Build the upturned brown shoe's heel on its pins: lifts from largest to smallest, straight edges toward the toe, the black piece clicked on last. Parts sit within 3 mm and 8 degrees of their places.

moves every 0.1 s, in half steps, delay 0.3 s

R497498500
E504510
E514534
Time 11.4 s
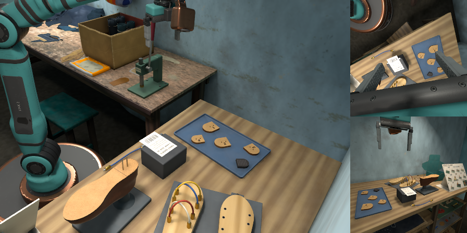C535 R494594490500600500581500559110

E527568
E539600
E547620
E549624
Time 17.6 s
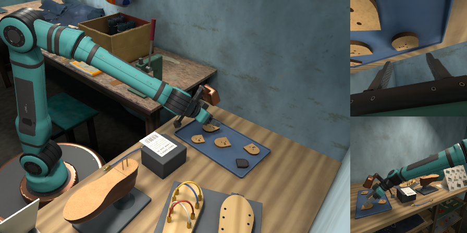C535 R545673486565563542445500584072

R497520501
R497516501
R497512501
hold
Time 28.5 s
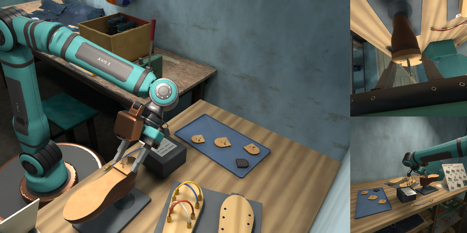C535 R469646392454562437581500441053

hold
hold
hold
R498498501500500500500
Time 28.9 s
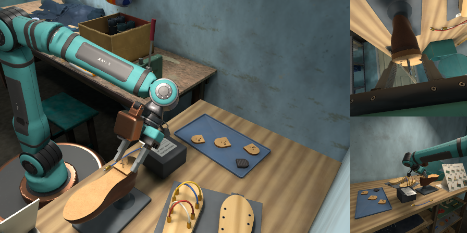C535 R470646392454563437581499441053

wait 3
R498498501500500500518
hold
R497496500
hold
hold
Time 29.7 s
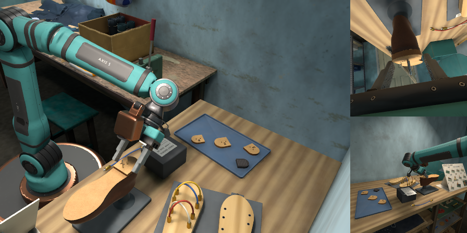C535 R470646392454562437581500441071

hold
R498494501502500499500
R497482502503500498500
R501462504
R509434513502496499500
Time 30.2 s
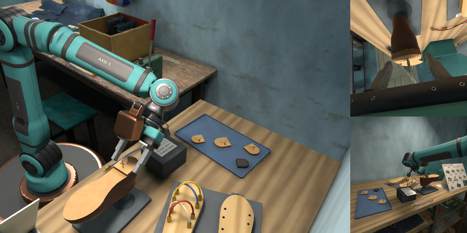C535 R470646392454562437581500441071

R521414522500492500500
R536414533500478500500
R548428540502466499500
R552450543502458499500
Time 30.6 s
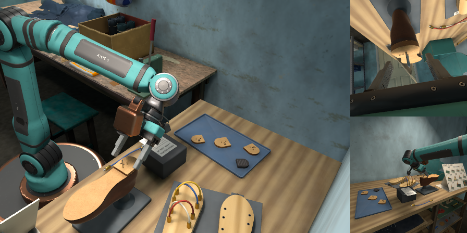C535 R470641393455564437581500441071

R552466542502454499500
R551480542502454499500
R554486543502452499500
R555490545501452497500
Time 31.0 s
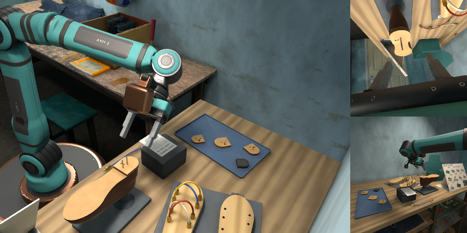C535 R478628399466564431590500456071

R555494546501452498500
R554498546504454497500
R555500547504454498497
R555504547502454498500
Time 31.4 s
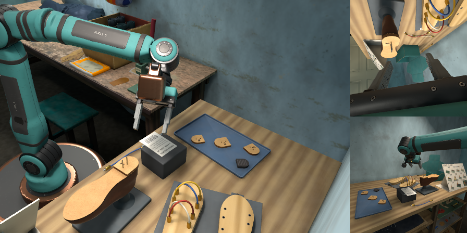C535 R488625407487565425599501483071

R554506548502452500500
R555510549502452500500
R554512547504452499500
R554514547502454499500
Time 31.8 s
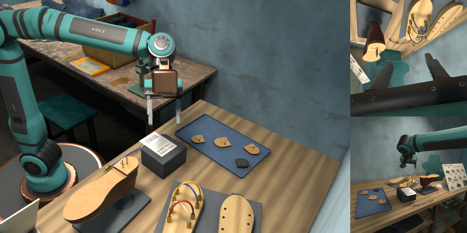C535 R498625415508566425599500511068

R553516548503454499500
R551518548502452501500
R551520546503452499500
R549524546503452499500
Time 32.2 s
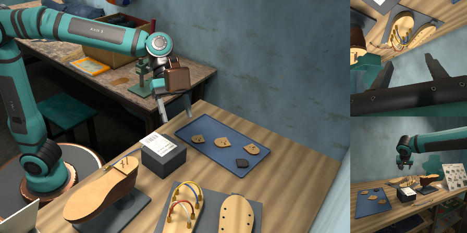C535 R508627423529567432592500539068

R550526548503454500500
R550530546503454500500
R548530545503454500500
R546532544501452501500
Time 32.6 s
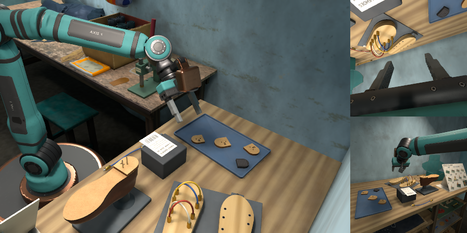C535 R518631432547568443577500564068

R545532544501452502500
R544534543503452501500
R545534541503454501500
R543536543503454501500
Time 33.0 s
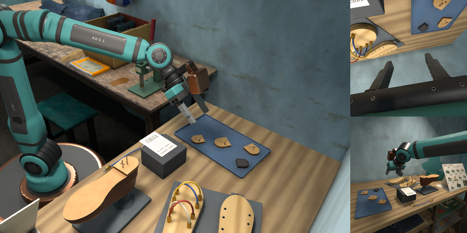C535 R527637440560569459556500583068

R543538543501454502500
R541538541501452502500
R538542538502452501500
R536544534502454502500
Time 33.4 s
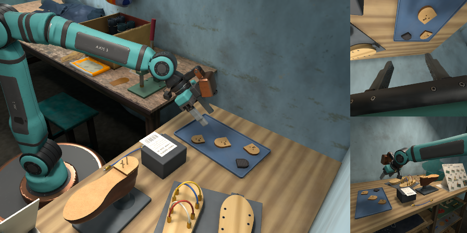C535 R535643448568570478531500595068

R533548533502454502500
R535560531500454502500
R533570529500456500500
R532576522500468500500
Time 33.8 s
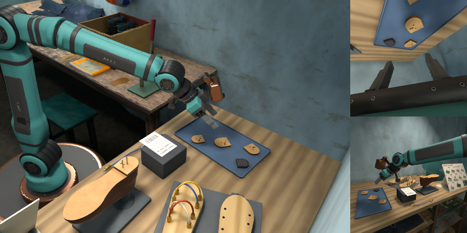C535 R543651455570571498503500600068

R525574517500480500500
R518558510
R511540507
R505520503
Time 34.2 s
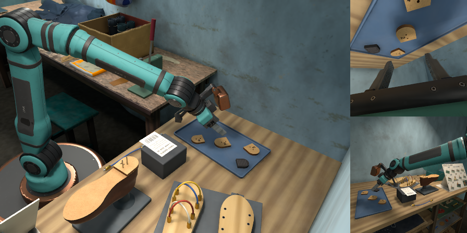C535 R549663460568572516478500597068

hold
hold
hold
hold
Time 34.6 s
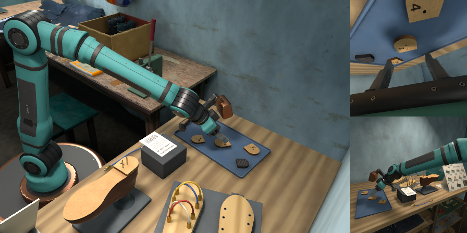C535 R552672461567572518474500596068

R508506502
R515516504
R517526505
R512528503
R504526501
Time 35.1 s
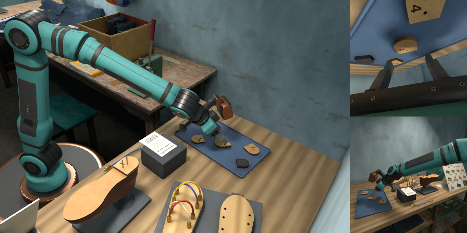C535 R553673461567572518474500597068

R500524500
R498518501
R498512501
hold
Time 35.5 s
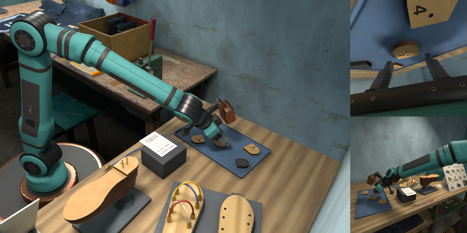C535 R555678462567572518474500597068

hold
hold
R496496499500500500460
R498498499500500500460
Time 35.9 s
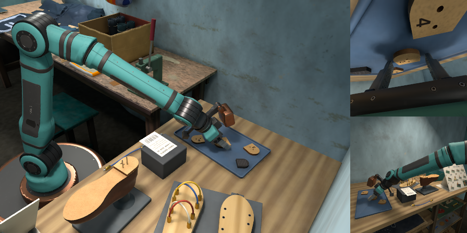C535 R555681462567572518474500597068

R498498501500500500460
R498498501500500500490
R498498501500500500490
R498498499500500500490
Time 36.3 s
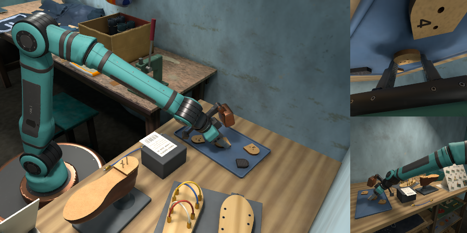C535 R555681462567572518474500597050

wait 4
R496480499
R494458498
R486426492500504500500
R478406484500508500500
R468400471501522498500
R462406464500534498500
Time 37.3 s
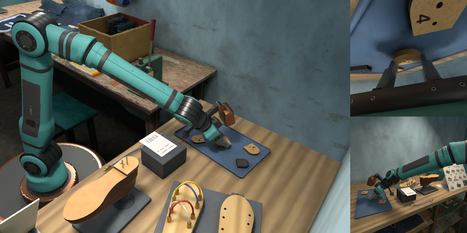C535 R555679462567572518474500596049

R460422460500542500500
R460432461500546500500
R459442460498548500500
R459446459498548500500
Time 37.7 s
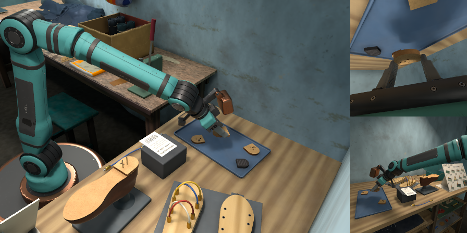C535 R551663457569572511485499599049

R456448456498548500500
R454452455500548500500
R451452457500548500500
R450454456500546500500
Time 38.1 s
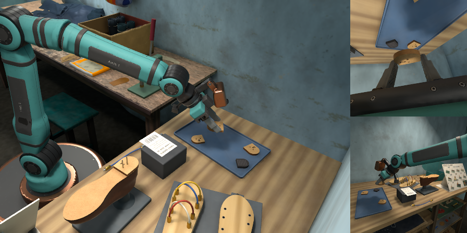C535 R544652450569572491513500599049

R449456457500546500500
R448456455500548500500
R447456455500548500500
R446458454498548501500
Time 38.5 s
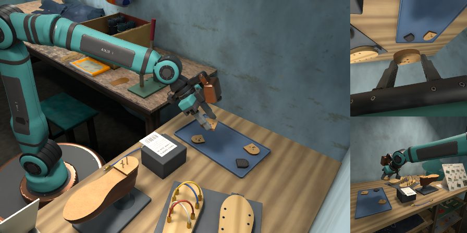C535 R536644442564572473540500592049

R444460454498548501500
R443460457498548501500
R443460455500548500500
R442462456500548500500
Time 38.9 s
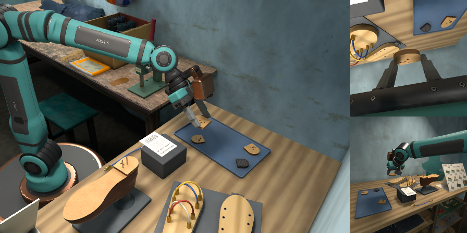C535 R527637434554572456564499577049

R440464456500548500500
R439464457500548500500
R439466457499548502500
R439468456501546503500
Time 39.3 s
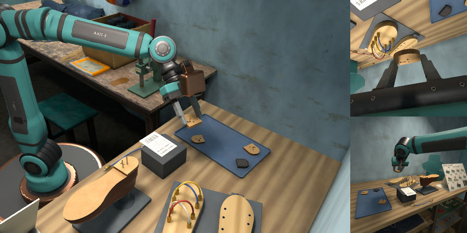C535 R518631426539572442583499555049

R437470457501546503500
R436472457502548501500
R436476456500548500500
R436478455500548502500
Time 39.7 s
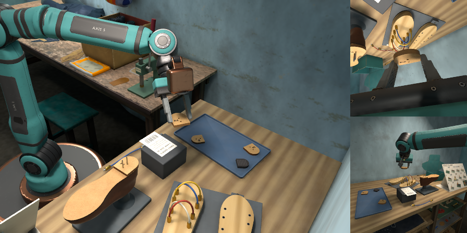C535 R507625418521572434596499529049

R435484457500546502500
R434486457500548502500
R433492458502548502500
R434498458502548502500
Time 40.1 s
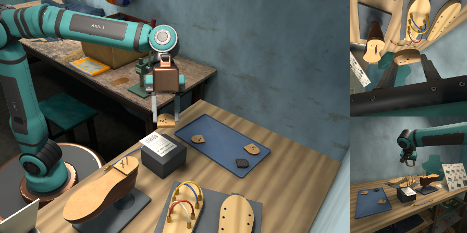C535 R497620410502572430600499501049

R434504457500546502500
R434510457501546502500
R430522455501546502500
R429536453501542502500
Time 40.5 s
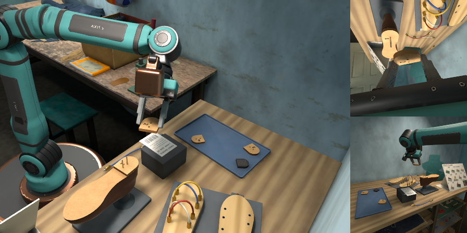C535 R486619403482572433596499473049

R437550459501530502500
R451558467500518500500
R469554480
R483540490
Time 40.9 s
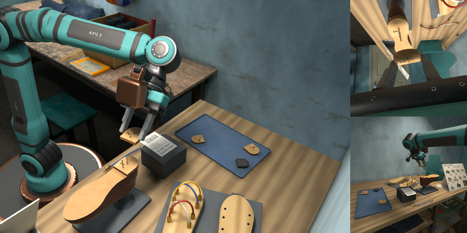C535 R474622395464572441585499447049

R493522498
hold
hold
hold
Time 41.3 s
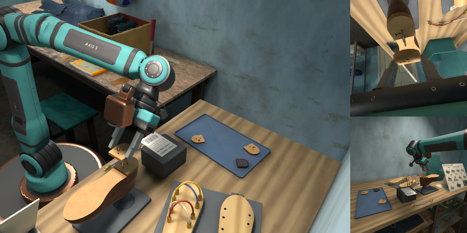C535 R468632390459572444581500441049

hold
R500502503
R502504506
R503508508
R504506509
R504508509
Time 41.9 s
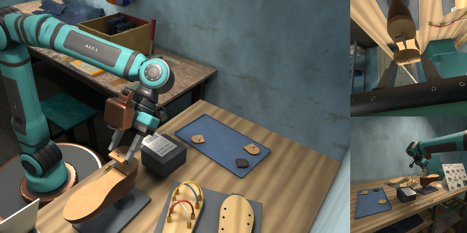C535 R468633390459572444581500441049

R504506509
R503508508
R501508504
R498510504
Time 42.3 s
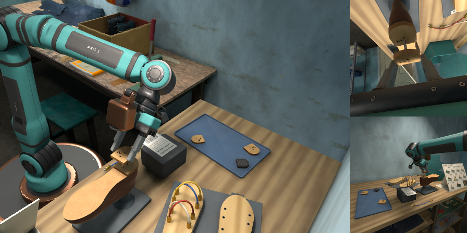C535 R469635391459572444581500441049

R497512502
R497512502
R497512500
R497512500
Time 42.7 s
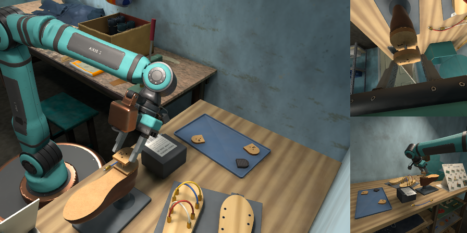C535 R469637392459572444581500441049

R497512500
R498512501
R498514501
R497514500
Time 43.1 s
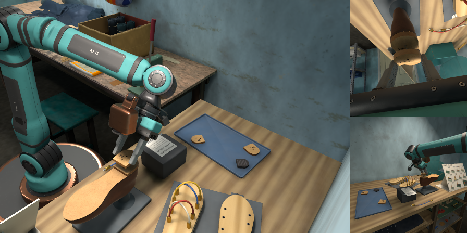C535 R469639392459572444581500441049

R497514500
R497512500
R498512501
R498512501
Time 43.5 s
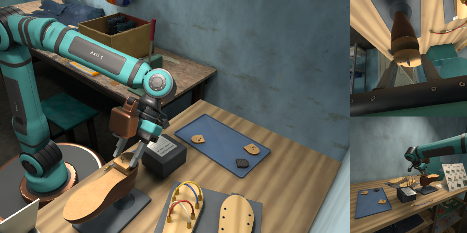C535 R469642392459572444581500441049

R498512501
R497512500502500499500
R497516500
R497520500
